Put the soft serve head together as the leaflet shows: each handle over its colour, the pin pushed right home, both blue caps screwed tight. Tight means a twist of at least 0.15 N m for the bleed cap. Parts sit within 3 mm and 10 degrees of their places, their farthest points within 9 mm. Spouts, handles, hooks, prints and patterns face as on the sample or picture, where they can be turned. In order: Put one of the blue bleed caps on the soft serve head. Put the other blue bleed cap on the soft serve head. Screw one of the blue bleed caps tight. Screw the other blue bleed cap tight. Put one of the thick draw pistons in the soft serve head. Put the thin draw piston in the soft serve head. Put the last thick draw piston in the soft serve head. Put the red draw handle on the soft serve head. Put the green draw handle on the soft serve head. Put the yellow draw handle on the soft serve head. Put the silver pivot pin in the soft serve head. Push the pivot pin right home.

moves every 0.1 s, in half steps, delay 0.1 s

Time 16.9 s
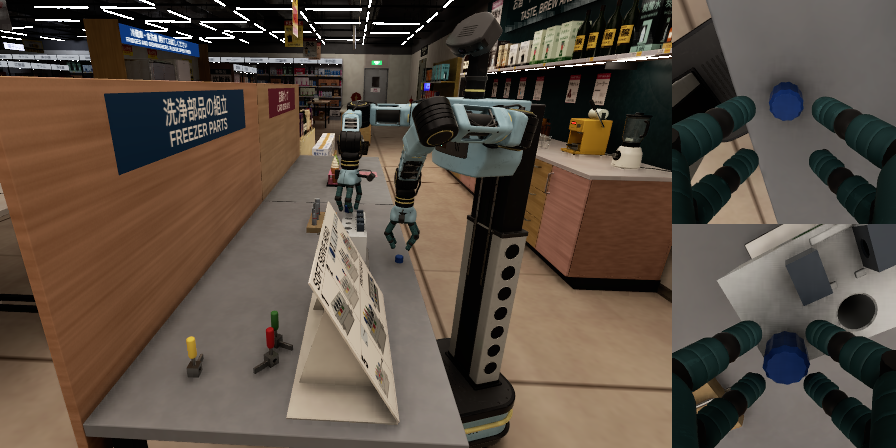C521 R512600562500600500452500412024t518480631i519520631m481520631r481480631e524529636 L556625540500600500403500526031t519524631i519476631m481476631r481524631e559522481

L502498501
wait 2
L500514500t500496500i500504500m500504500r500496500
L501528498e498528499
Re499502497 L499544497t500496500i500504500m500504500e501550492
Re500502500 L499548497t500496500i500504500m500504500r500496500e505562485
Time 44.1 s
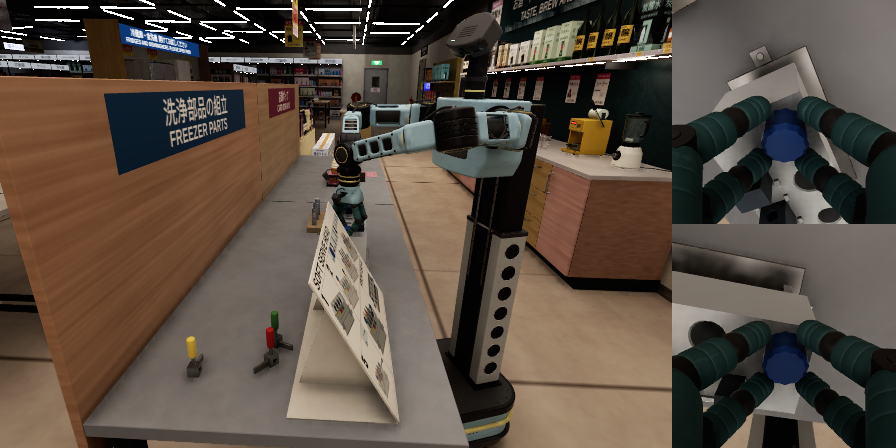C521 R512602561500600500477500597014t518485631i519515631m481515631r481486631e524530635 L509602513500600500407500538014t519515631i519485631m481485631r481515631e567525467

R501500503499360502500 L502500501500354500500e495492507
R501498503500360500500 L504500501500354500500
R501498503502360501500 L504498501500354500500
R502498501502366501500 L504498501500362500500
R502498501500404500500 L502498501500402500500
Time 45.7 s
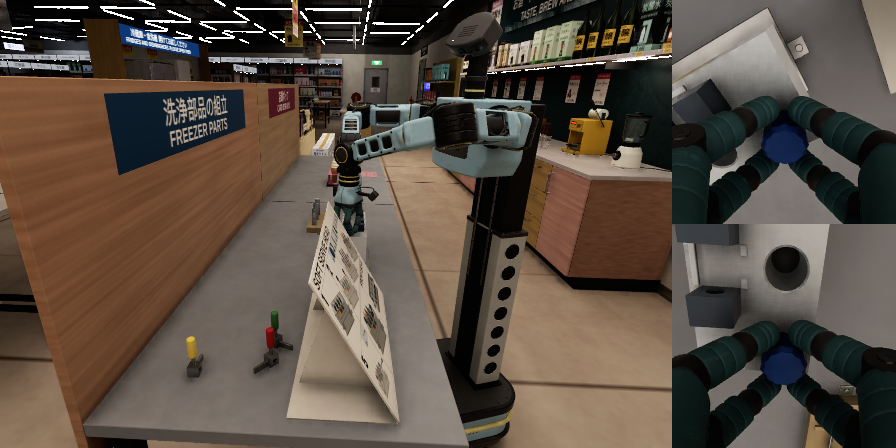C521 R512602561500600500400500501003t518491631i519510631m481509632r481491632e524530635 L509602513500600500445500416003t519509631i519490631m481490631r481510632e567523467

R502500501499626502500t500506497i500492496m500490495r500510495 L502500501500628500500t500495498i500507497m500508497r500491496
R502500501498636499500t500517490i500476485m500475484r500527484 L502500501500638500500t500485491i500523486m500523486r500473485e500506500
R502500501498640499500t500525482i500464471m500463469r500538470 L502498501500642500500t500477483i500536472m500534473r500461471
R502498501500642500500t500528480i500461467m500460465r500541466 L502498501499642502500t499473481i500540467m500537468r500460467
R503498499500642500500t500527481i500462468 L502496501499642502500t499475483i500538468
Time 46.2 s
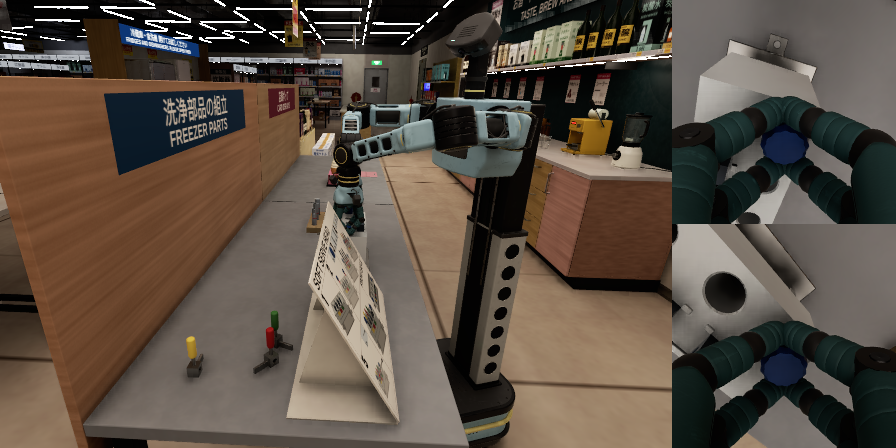C521 R512602561500600499435501576000t519495630i519505630m481505631r481495630e524530636 L509602513500600500401500487000t519503629i519495630m481497629r481504630e567525467

R503496499500642500500t500526482 L502496501500644500500t499476483
R502496501500642500500 L502498501500644500500e499500502
R502496501500642500500e500500500 L502498501500644500500
R502498501500642500500 L504498501499642502500i500539467
R502498501500642500500 L504498501500642500500r500460466
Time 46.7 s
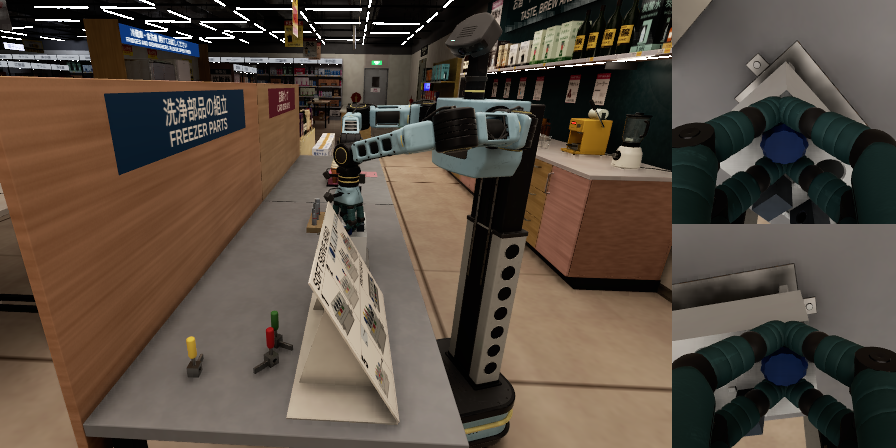C521 R512602561500600500531500595000t519496629i519505630m481505631r481495630e524531636 L509602513500600500438500579000t519503629i519494631m481496630r481505631e567525467

R503498499500642500500 L504498501500642500500
R502496501500640500500 L502498501500644500500
R502496501500640500500 L504498501500644500500
R502498501500642500500e500500500 L504498501500644500500
R503498499500642500500 L503498503500642500500
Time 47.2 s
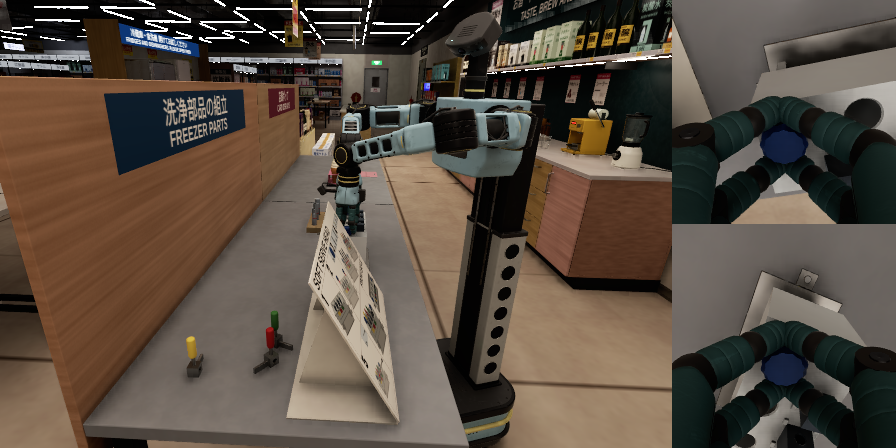C521 R512602561500600500597500523000t519496629i519505630m481505631r481495630e524532636 L509602513500600500536500593000t519503629i519494631m481496630r481505631e567526466

R503496499500642500500 L503498503500642500500
R503496499500642500500 L501498503500642500500
R502498501500642500500 L501498503500644500500
R502498501500642500500 L503498503500644500500
R500496500500634500500e499500497 L503498503500636500500e497500503
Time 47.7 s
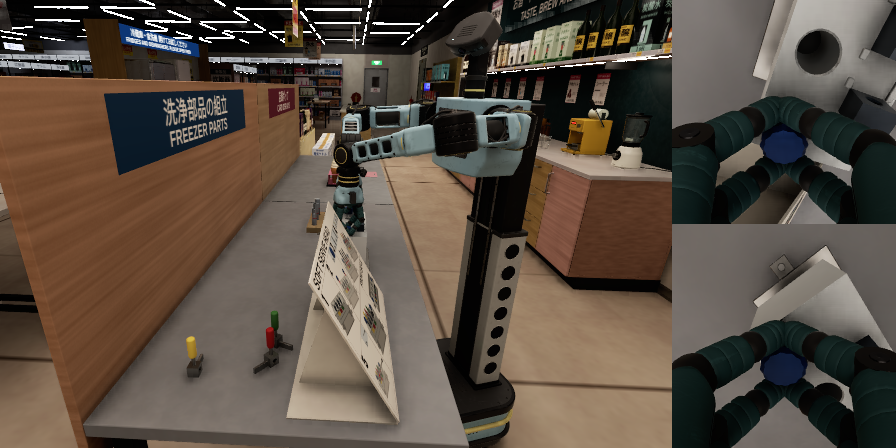C521 R512602561500600500570500428000t519496629i519505630m481505631r481495630e524533636 L509603513500600500599500517000t519503629i519494631m481496630r481505631e567528466

R501496498500596500500 L504498501500596500500
L503498503500552500500
hold
R502496501
hold
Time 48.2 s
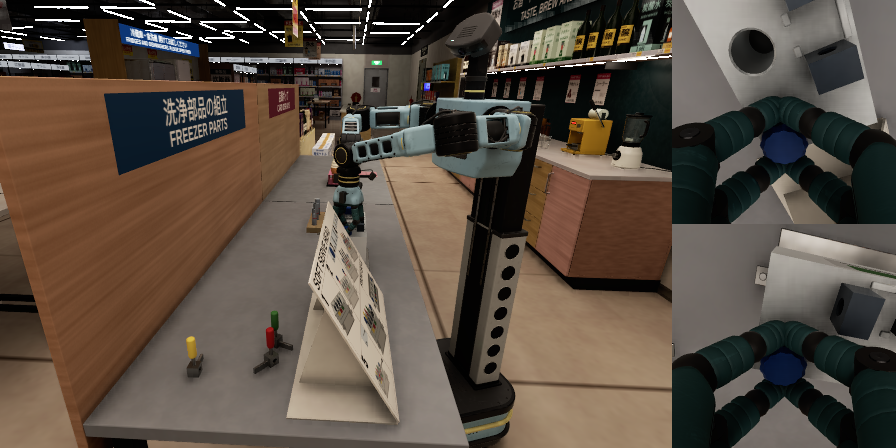C521 R512602561500600500515500401000t519496629i519505630m481504630r481495630e524533636 L509603513500600500590500455000t519503629i519494631m481496630r481505631e567528466

hold
R500494500t499523485i500466473m500465471r500535472 L504496501t499479486i500536471m500533473r500464471
R501490498t499507494i500485489m500484488r500516488 L504492501t499495496i500517488m500515489r500483488
R501478498t499487501i500510500m500510499r500490500 L504482501t499515502i500491499m500489500r500509499
R501468498497494501500t500480502i500520502m500520501r500480501 L504470501500496500500t499522502i500481500m500480501r500520500
R501462498499478502500t500482502i500521502 L504464499500482500500r500519501
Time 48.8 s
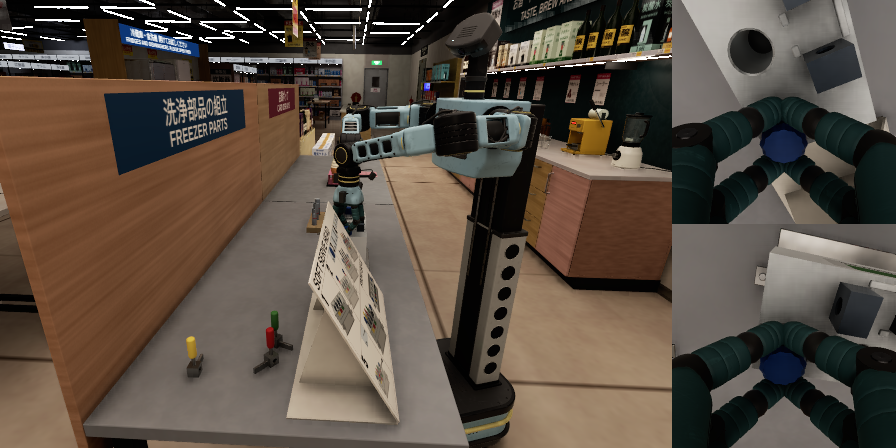C521 R512602561500600500514500401000t519492629i519506629m481506629r481494629e524532636 L509602513500600500589500455000t519506629i519493630m481494629r481506630e567527466

R501470498500454500500t500488501r500486501 L506468496500460500500i500486501m500485501r500515501
R499480491500420500500t500496500i500506500r500494500 L507480492500430500500i500494500m500493500r500506500
R498490487500392500500 L509488486500404500500i500498500m500498500r500502500
R500494483500372500500t500501500 L512494485500386500500
R499498485502368501500 L514498484500384500500e510494489
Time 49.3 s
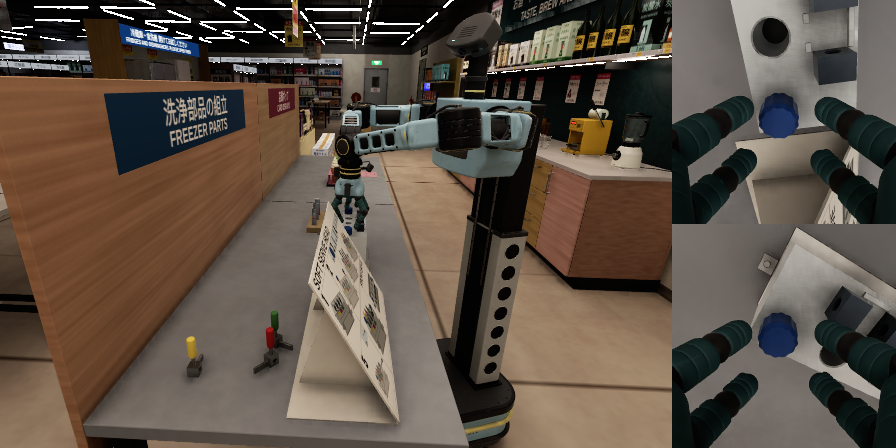C521 R512596560500600499551499414035t519474631i519525631m481524631r481475631e524530635 L510596512500600500599500487034t518525631i519475631m481475631r481525631e569525464

R498504487502386501500 L513504488500400500500e506492494
R499512491500412500500 L510510491500422500500e503496497
R499520496500448500500 L506518496500452500500e500504500
R503526499 L503526497e497514501
R502526501499492502500 L503528499
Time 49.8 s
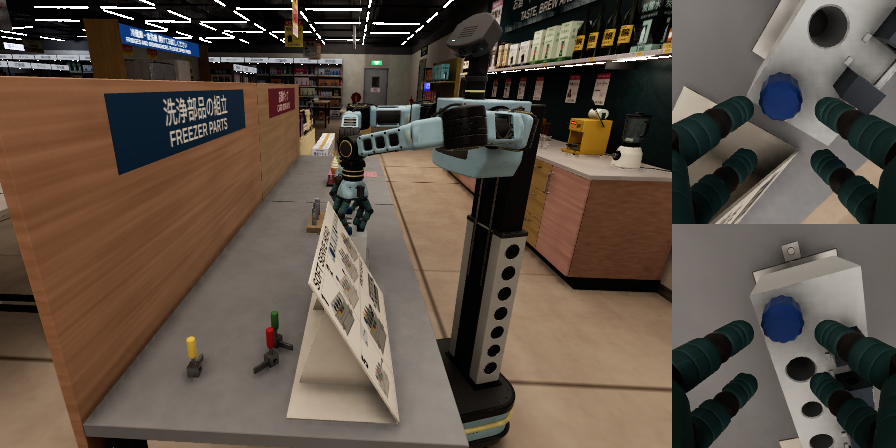C521 R511597557500600500596500472034t519475631i519525631m481525631r481475631e524531632 L512598509500600500586500552034t518525631i519475631m481475631r481525631e571524463

R502522501 L502524501
R502516501
hold
L503502503
Rm500501500
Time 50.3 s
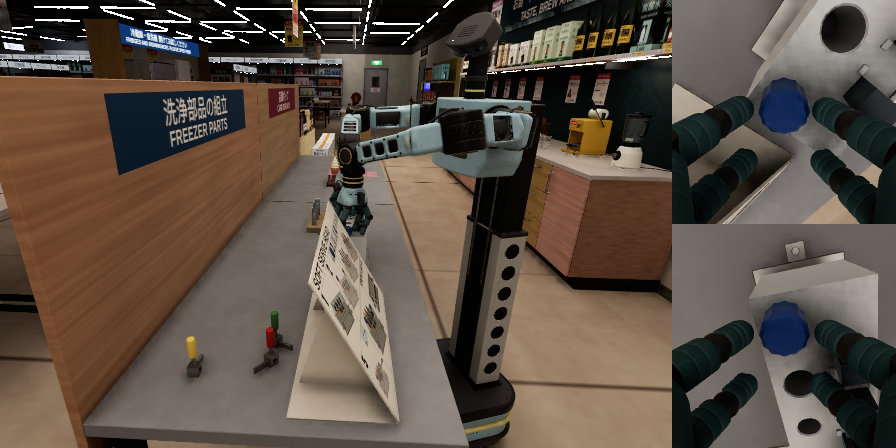C521 R511602557500600500597500475034t519475631i519525631m481524631r481475631e524533631 L512602508500600500584500554033t518524630i519475631m481475631r481525631e570526463

Lt501502501
Rm500502500
Lt501503501
hold
R502498505m500503500 Lt500504501
hold
hold
Lt500504501
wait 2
R503498503500500500500t500505500i500496500m500497500r500505500 Lt500496500i500504500m500505500r500496500
R503498503500502500500m500496500 L503500503499502502500t500495500
Rt500505500i500496500 L503500503499504502500t500495500i500504500r500496500
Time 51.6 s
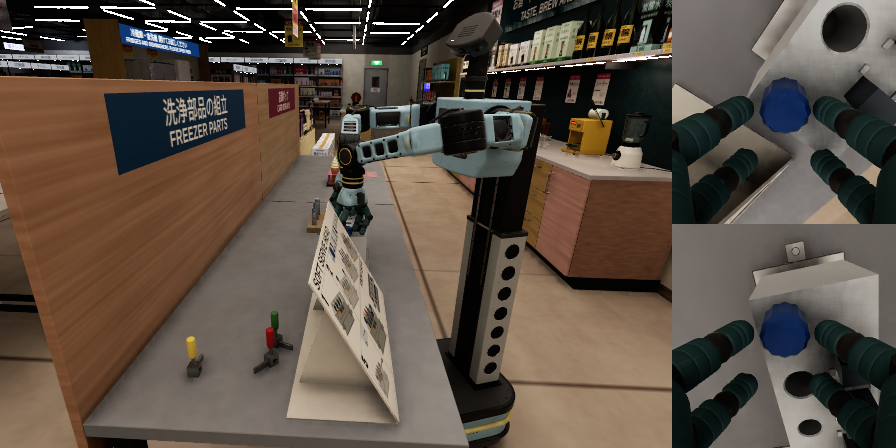C521 R511602557500600500597500475033t519476631i519525631m481524631r481476631e524533632 L512602508500600501584500554032t519524631i519475631m481476631r481525631e570526463

R501500503500504500500t500505500i500496500m500496500r500505500 Lt500495500i500504500m500505500r500496500
R500500500500504500500t500501500i500496500m500496500r500504500 L502500501498504499500t500495500i500499500r500496500
R500500500500504500500i500499500r500505500 L502498501500504500500t500500499i500499500m500504500r500496500
R502498501500504500500t500499499i500501500m500496500r500504500 L500498500500504500500t500500499m500504500r500496500
Rm500496500r500504500 L500498500500504500500m500504500r500496500
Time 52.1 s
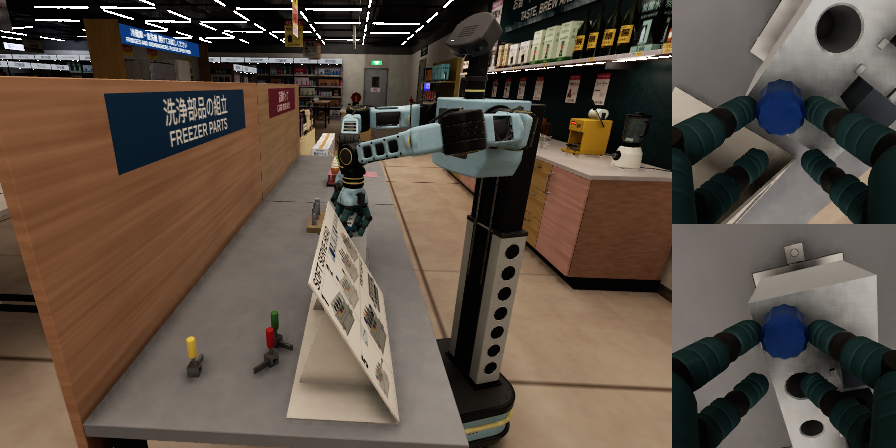C521 R511602557500600500596500473025t519480631i519521631m481518631r481483631e524533632 L512602509500600500585500552025t519518631i519477631m481483631r481518631e570526463

R502500501500504500500r500504500 L500500500500504500500m500504500r500496500
R501500503500504500500m500496500r500504500 L502500501500504500500t500501500m500504500r500496500
R501500503500506500500t500499500m500496500r500504500 L502498501500506500500m500504500r500496500
R499498502500508500500r500504500 L502498501500508500500m500504500r500496500
R499498502500510500500m500496500r500504500 L500498500500510500500m500504500r500496500
